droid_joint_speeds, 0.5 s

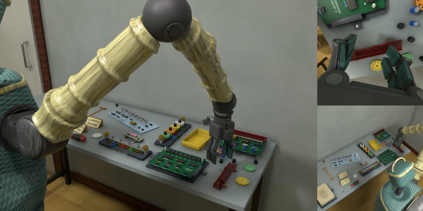R joints 170 44 -29 111 -47 -45 -61, 520 -656 91, 1 0 -100, 82 -57 1, 66. Torso joints 545. Base. Camera -483 -908 715, 82 43 -38, 46 -89 0

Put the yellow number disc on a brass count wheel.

[-0.05, 0.09, -0.13, -0.30, 0.15, -0.07, -1.07, 0.41, -0.001, 0.000, 0.000, 0.000]
